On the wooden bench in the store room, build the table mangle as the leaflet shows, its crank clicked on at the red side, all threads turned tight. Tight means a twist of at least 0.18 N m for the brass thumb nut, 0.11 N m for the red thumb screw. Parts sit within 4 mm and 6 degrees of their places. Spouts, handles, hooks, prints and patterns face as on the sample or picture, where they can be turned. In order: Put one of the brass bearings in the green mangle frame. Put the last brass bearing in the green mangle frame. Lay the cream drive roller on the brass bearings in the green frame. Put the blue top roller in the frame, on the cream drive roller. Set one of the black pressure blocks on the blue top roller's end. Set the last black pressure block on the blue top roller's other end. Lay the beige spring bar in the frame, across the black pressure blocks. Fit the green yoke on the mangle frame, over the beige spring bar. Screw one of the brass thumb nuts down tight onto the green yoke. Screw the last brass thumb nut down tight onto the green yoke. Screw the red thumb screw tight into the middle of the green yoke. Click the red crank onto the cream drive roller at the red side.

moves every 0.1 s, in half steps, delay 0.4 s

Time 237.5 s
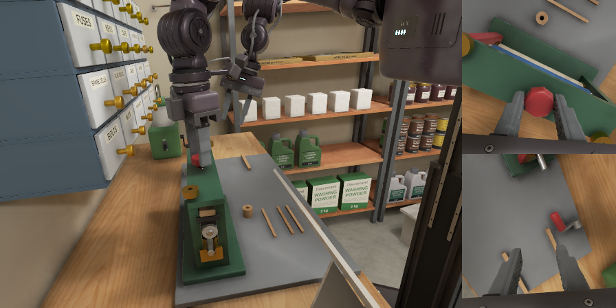C522 R499549425467594492407469519039e548456495 L484551362501600500551500414034e548467327

L504498498500606500500
L504498498500606500500e504478517
L504498498500606500500
L504500496500608500500e501490512
L504500498500610500500e497504508
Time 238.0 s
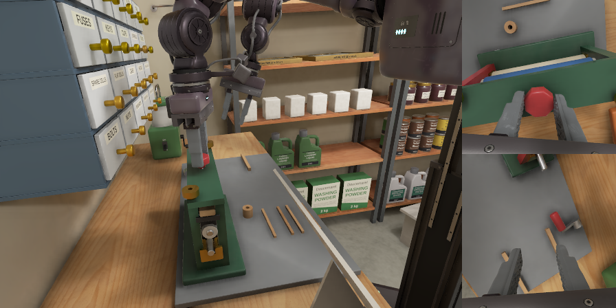C522 R499549425467594492407469519039e548456495 L484551362500600500478500403034e549462328

L504502498500610500500
L504502498500610500500e497506506
L504502496500608500500e495510506
L504502496500608498500e497508508
L504502496500602498500e497508508
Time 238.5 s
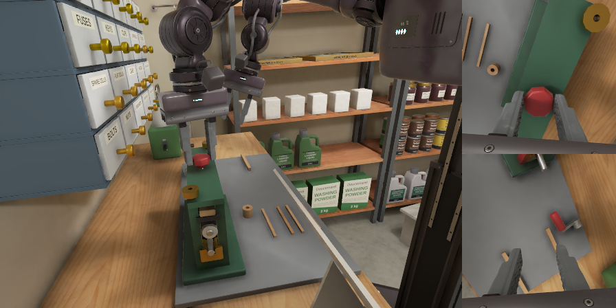C522 R499549425467594492407469519039e548456495 L484550362500600500402500478034e550456330

L504502498500564500500
hold
hold
hold
L504502498500546500500e497508506
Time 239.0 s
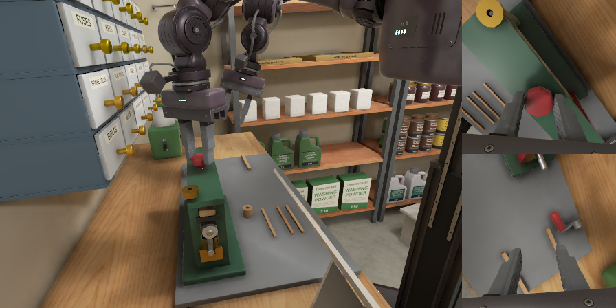C522 R499549425467594492407469519039e548456495 L484550362500600500426500567034e550457330

L504502498500584500500e497508506
L504502496502562498500
hold
hold
L502502496500502502500
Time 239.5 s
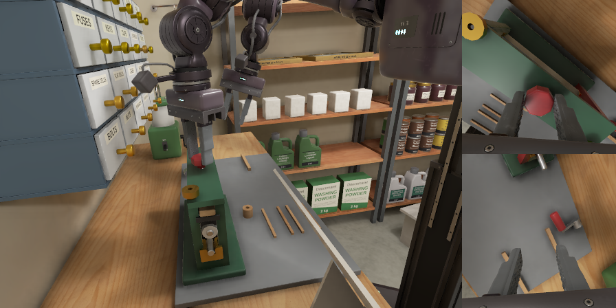C522 R499549425467594492407469519039e548456495 L485550362500600500439500579034e550457330

hold
hold
L502502496500506500497
L502502496500510500500
L502502496500508500500
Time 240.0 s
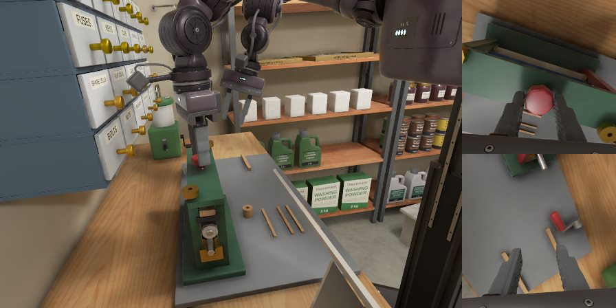C522 R499549425467594492407469519039e548456495 L485550362500600500463500593033e550457330

hold
hold
hold
L504502496500500500497
hold
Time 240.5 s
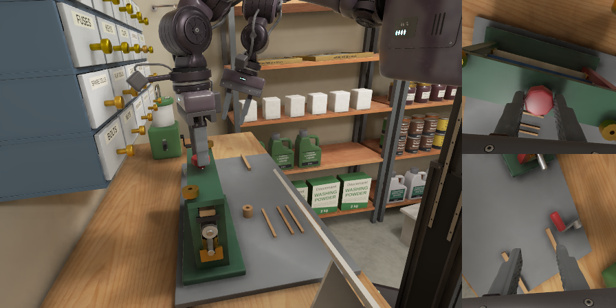C522 R499549425467594492407469519039e548456495 L485550362500600500467500595034e550456330

hold
R494508499504496496490 L504502498500500500514
R482520502507490493500e478518480 L504500496
R468536503509484487500e469528473 L504486496500498500500
R459548506512480483500 L505472494500492500500
R457552507514478481500 L505466490504480500500
R457552505514476481500 L508482485506470501523
R453552505512476481500 L506496483506466501500
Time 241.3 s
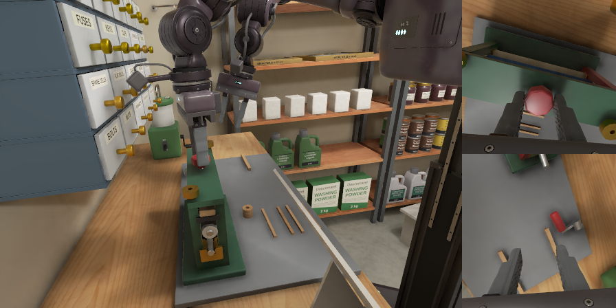C522 R496553425471596493405472513039e546457493 L485550362500600500468500595033e550456330

R451554507510476479500 L506502483506464501500
R451554509510476479500e465552418 L506504485508464499500
R455548509508476483500e471560414 L505504487508464499500
R467536507505482487500e480552427 L505504487506464499500
R481520504505488490500e486542438 L507504487506466499500
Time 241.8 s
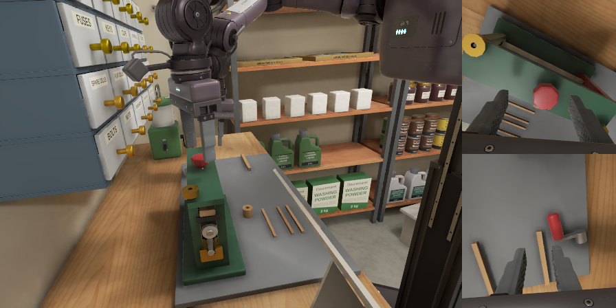C522 R483568428491600501401492489029e535464478 L485546359499600504446496584070e552455325

R494508501 L507502487508466497500
L508504485508464497500
L506504485506464497500
L505504487506466497500
L505506487509466495500
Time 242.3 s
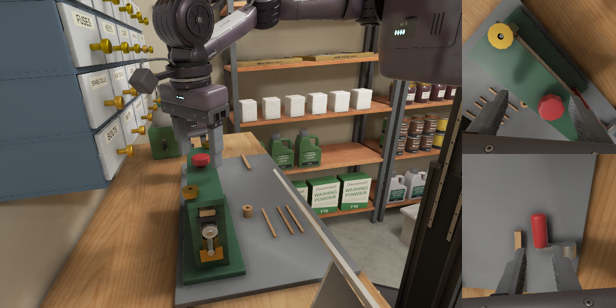C522 R473579429506600507404507471029e529476459 L485547356498599511421492560070e553458316

L505504487509466495500
L505504487507466495500
R504498500 L505506487507466495500
L505506488509466495500
L505510488509466495500
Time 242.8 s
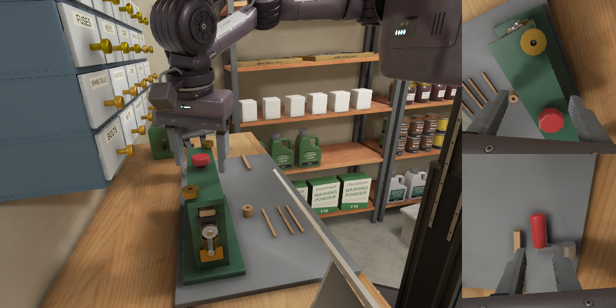C522 R473579429505600507404507472029e529477458 L486549352498598518405492529070e555463308

L505516490507468495500
L505520494505474492500
L504524500504484496500
L504524504502492498500
L502514504
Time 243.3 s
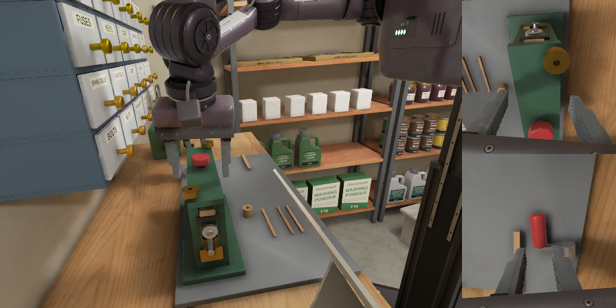C522 R472579429505600507404507472029e529477458 L487552348496597524400497493070e557469301

hold
hold
L504498498500500500460
L504498498500500500460
L504498500500500502460
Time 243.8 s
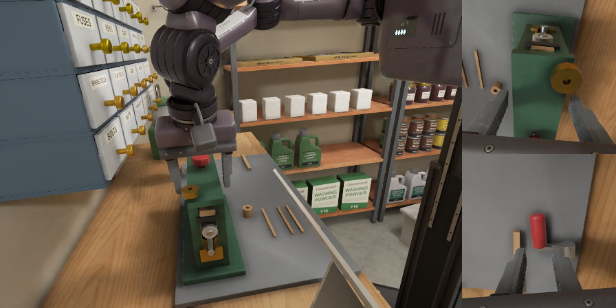C522 R472579429505600507404507472029e529477458 L486557348496597526401500484070e557472301

hold
L504498500500500500460
L502498500500500500490
L502498500500500500490
L502498500500500500490
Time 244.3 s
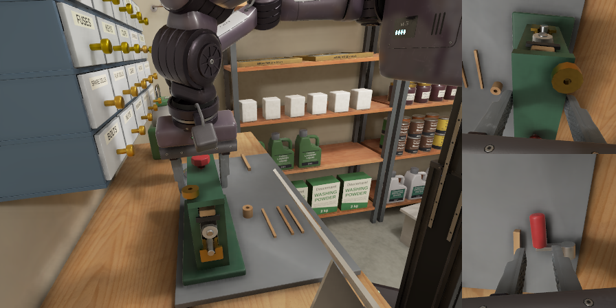C522 R472579429505600507404507472029e529477458 L487557348496597525401500485056e557472301

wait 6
R504498502 L500498502
hold
hold
hold
R504514502
R504530502
R504538502498498500500
R504538502
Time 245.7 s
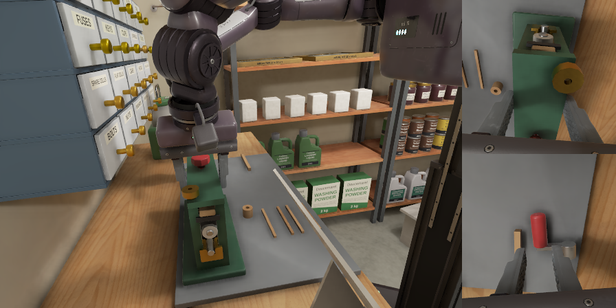C522 R473579429505600507404507472029e529477458 L487557348496597525401500484055e557472301

R506534505
R504524502e501532488
R504512502
hold
hold
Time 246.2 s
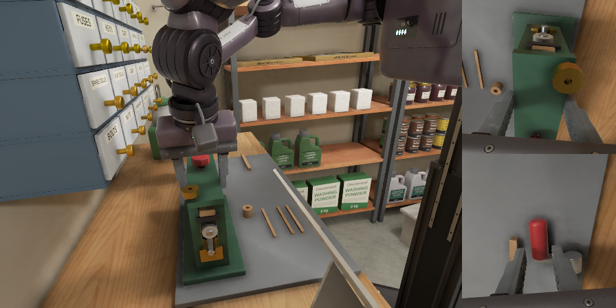C522 R473588430505600507405507471029e528482456 L487557348496597525401500484055e557472301

R502498500500500500471
hold
hold
hold
hold
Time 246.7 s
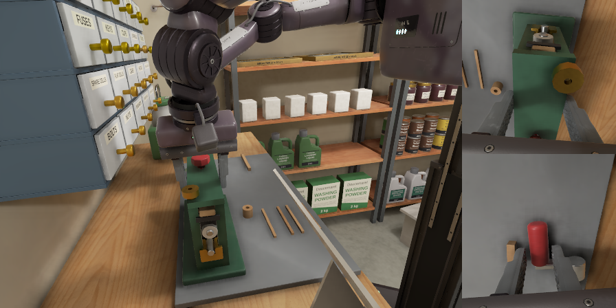C522 R473590430505600506405507471029e529485456 L487557348496597525401500484055e557472301

hold
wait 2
R504484502500496500500
R504472500500490500500
R504472496498480500500
R507482495498470500500
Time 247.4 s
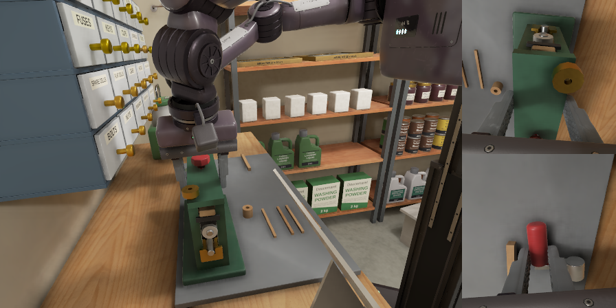C522 R473590430505600507405507471020e529486456 L487557348496597525401500484055e557472301

R507488495498466500500
R507490495496464498500
R507492495496464500500e498502502
R507494495496466500500
R506496497498466500500
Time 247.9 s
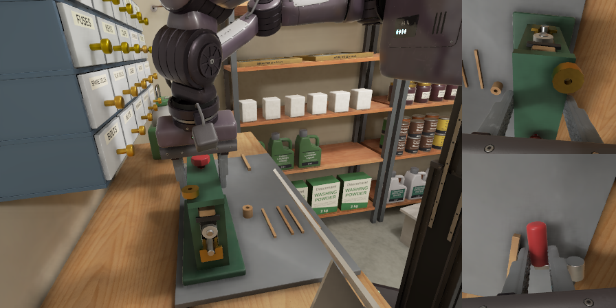C522 R474585429504600506412507454020e529481458 L487557348496597525401500484055e557472301

R505494494498464500500
R507496495498464500500
R507496495496464500500e500504500
R505496494496464500500
R505496494498464500500
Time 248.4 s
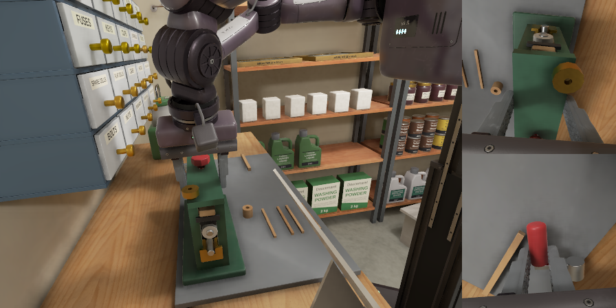C522 R475584427503600505433506426020e529479460 L487557348496597525401500484055e557472301

R505494492498464502500
R507496495498466502500
R506496497498466500500e498504498
R507494495498464500500
R507496495498464502500
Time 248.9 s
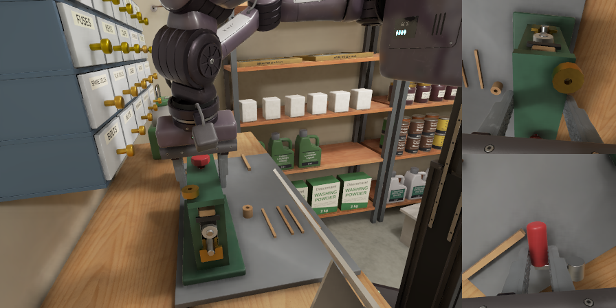C522 R475583425502600503463504407020e529478461 L487557348496597525401500484055e557472301

R505496494498466502500
R505496494498466500500e498508498
R507496493498464500500
R506496497498464502500e500504502
R505494494498464502500
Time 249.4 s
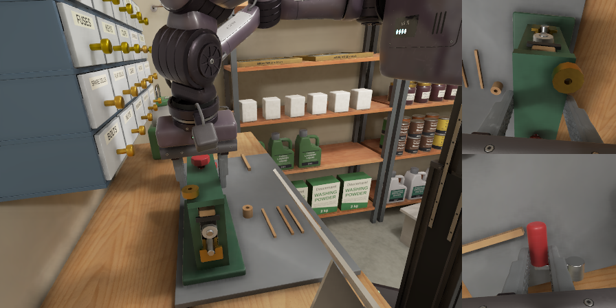C522 R477582423500600502496502400020e529476462 L487557348496597525401500484055e557472301

R505496494498466500500
R505496494498466502500
R505494494498464502500e500502498
R505496494500464502500
R503496494500464502500
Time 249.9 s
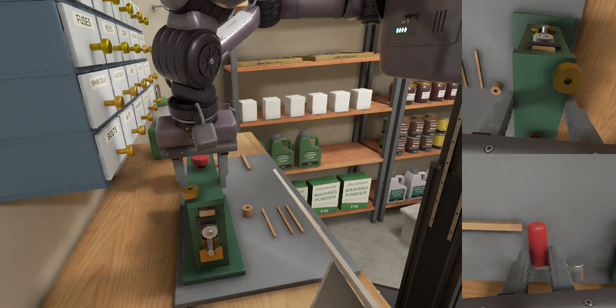C522 R478581422499600500531500405020e529475464 L487557348496597525401500484055e557472301

R501494492500464502500
R503496492500466502500e498506496
R503496492498466502500e500514502
R503498494498464502500e498508496 Le495496510
R501494494500464502500
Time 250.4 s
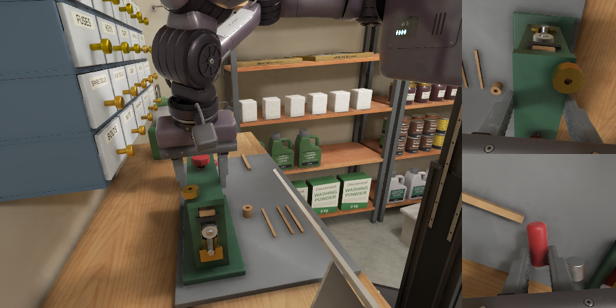C522 R478580419498600499564500424020e530473463 L487557348496597525401500484055e557472301

R499496492500466502500
R499498492500464504500e499504492
R497496494500464504500e498510496
R495496493500466502500
R493496491500466502500
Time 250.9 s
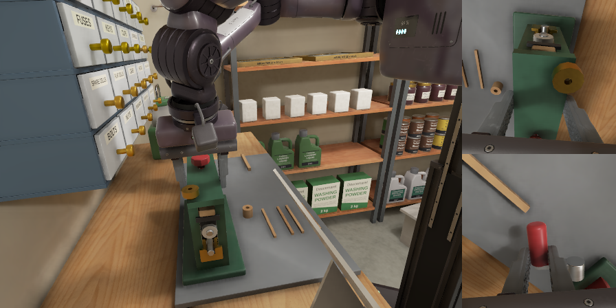C522 R478580417497600497586501450020e530473463 L487557348496597525401500484055e557472301

R491496489500464504500
R481496486500464504500e495510475
R473498485500464504500e495520467
R470500483502466502500
R468498478502468502500
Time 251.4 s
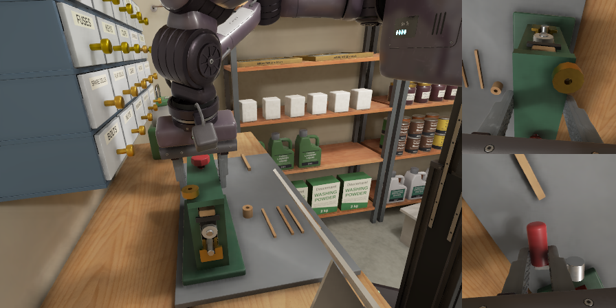C522 R476579415495600495598503479020e529474462 L487557348496597525401500484055e557472301

R477494471500476504500e497520457
R493498471500486502500
R502500484
hold
R502498502
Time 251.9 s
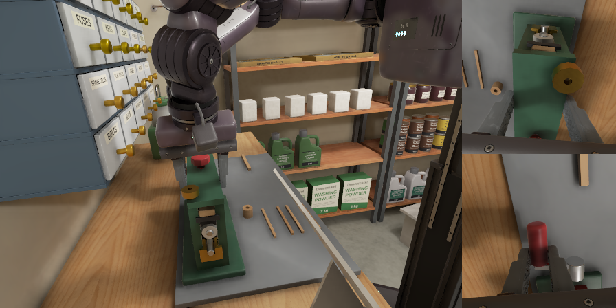C522 R467579409494600494599506512020e528476453 L487557348496597525401500484055e557472301

hold
hold
hold
hold
hold
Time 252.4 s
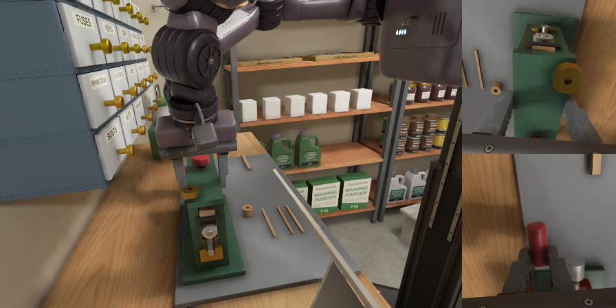C522 R467579406494600494599507515020e528478449 L487557348496597525401500484055e557472301

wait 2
R504498496500498504500
R505496488501498508500
R505496487
R503496488
R503498492
R505498492
R505498488
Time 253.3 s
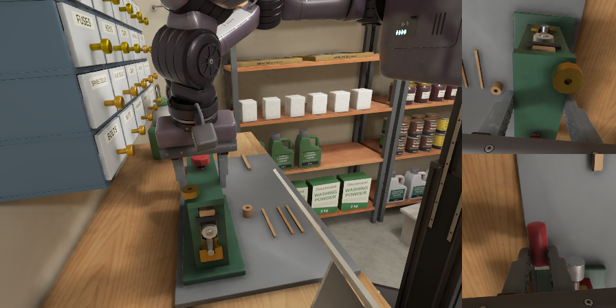C522 R467579404491599494598510516020e528477450 L487557348496597525401500484055e557472301

R505498488
R505498492
hold
hold
hold
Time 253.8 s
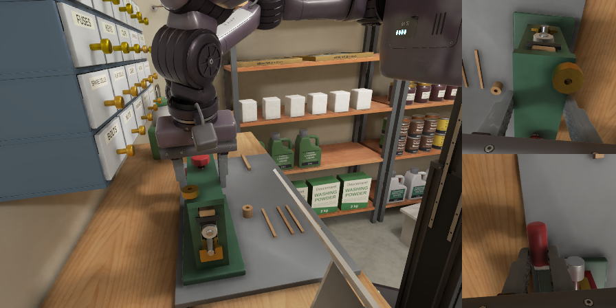C522 R467579400491599494598510516020e528478447 L487557348496597525401500484055e557472301

R504498496498502500500
R507498489498504500500 L499498506
R508500483496506500500 L499498508
R509500477496506500500 L499498510
R509498471494506499500 L499498512
R512498465492508499500 L499498514
hold
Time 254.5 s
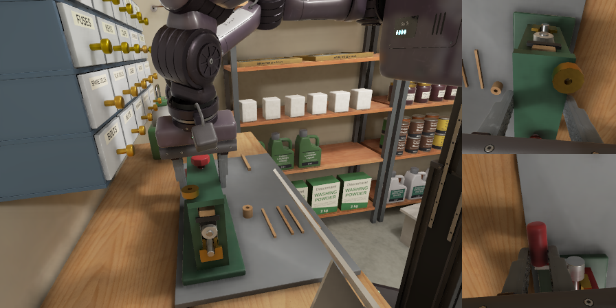C522 R468579400490599495598510515020e528478447 L487557348496597525401500484055e557472301

hold
R509498475492502497500 L499498512
R508498483492500497500 L499498510
R505498490494498499500 L499498506
R504496498496496500500 L500498504
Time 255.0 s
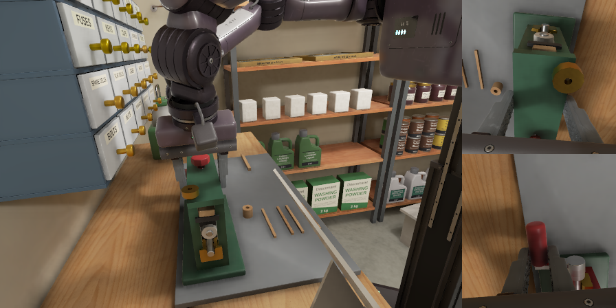C522 R468579400490599496599510512020e528478446 L487557348496597525401500484055e556472301

R504496504498496500500 L502498502
R501496508
L502498500
hold
R504496504500498500500
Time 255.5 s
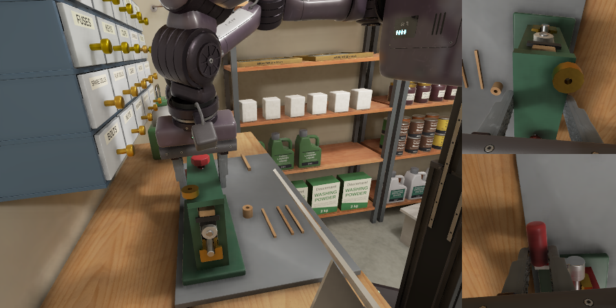C522 R468579399490599495598510515020e528478446 L487557348496597525401500484055e556472301

hold
hold
hold
R504498502500498498511 L502498500502500502515
hold
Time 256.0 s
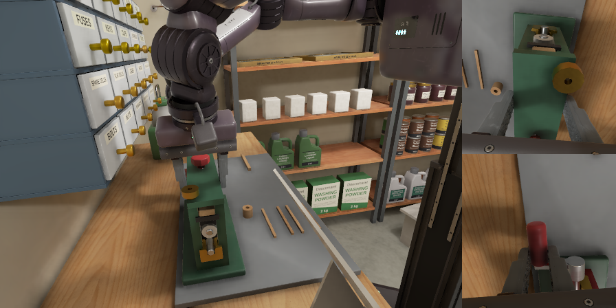C522 R467579400490599494598511516020e528478447 L487557348496597525401500484055e557472301

hold
hold
L502498502
hold
R506496501 L504496500500500500500
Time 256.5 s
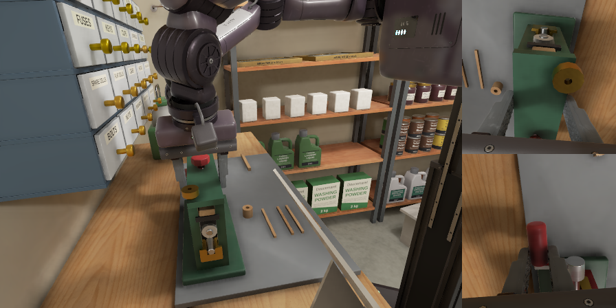C522 R467579400491599495598510516020e528478447 L487557348496597525401500484055e557472301

R508480503 L504482496
R511464507 L511466493
R532456518 L537456490
R557454528500500500529 L563454491
R573454536 L581454491
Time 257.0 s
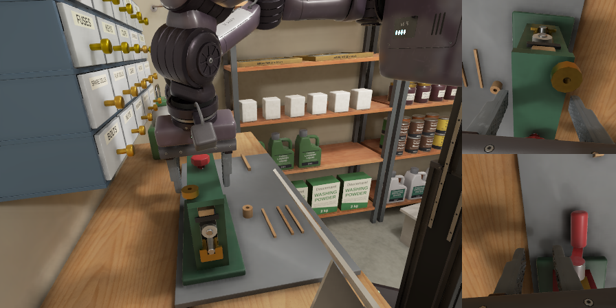C522 R468578401491599495598510517031e528477447 L486556348496597526401500484070e557472301

R578456541 L587456491e550482447
R578460541 L587460491e551472455
R574464538 L581464493e548470465
R557474530 L563474495e537482474
R538482520 L543482497
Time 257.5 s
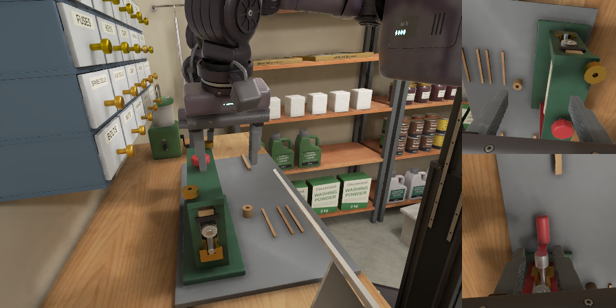C522 R480566407491599494598510517032e530468462 L500544345495597525401499484070e565467290

R517492510500500500500 L520490498
R506498503
L502500500
hold
hold
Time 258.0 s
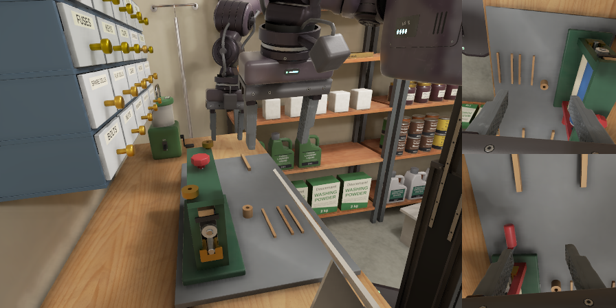C522 R496559415490599494598510517060e536461479 L518536343495597525401499484070e579462279

hold
L504498502
R502498500 L504498502
hold
hold
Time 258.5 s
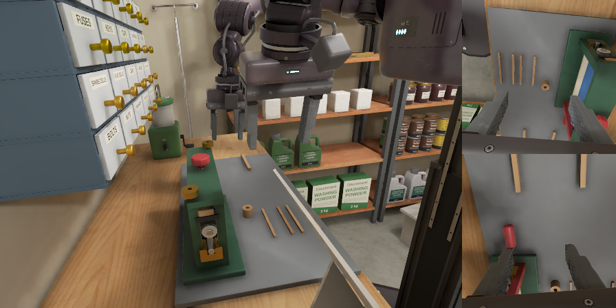C522 R496559415491599494598510517060e536461479 L518537343496597525401500484070e579462279

R490514497494500497476
R477530491488500497500
R463552486481500494500
R450566481475500491500
R444572480473498493500
R448568480473498493500
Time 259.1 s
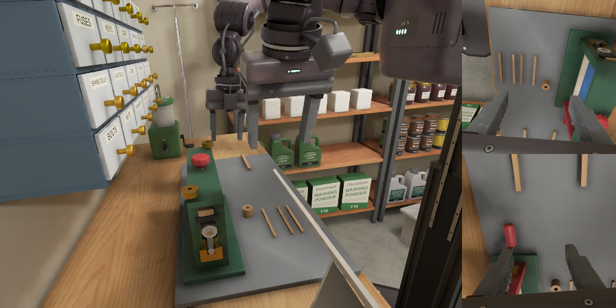C522 R495560415491599493598510517060e536462479 L518536343496597525401500484070e579462279

R463556484480500496500
R481542486488500499500
R494534485494500499500
R496532485
R489528487497500506500
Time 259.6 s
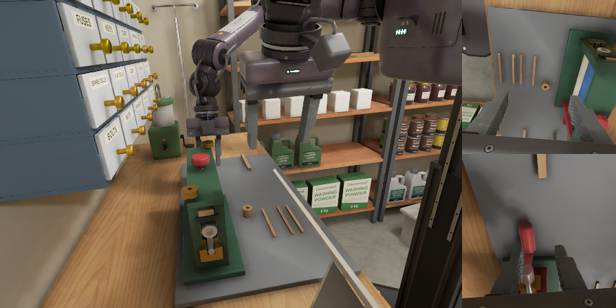C522 R481578410499596471599505516036e533477475 L518537343496597525401500484070e579462279

R481520490497500510500
R477506493496500516500
R474496495497500524500
R478492498497500530500
R482490498494500534500
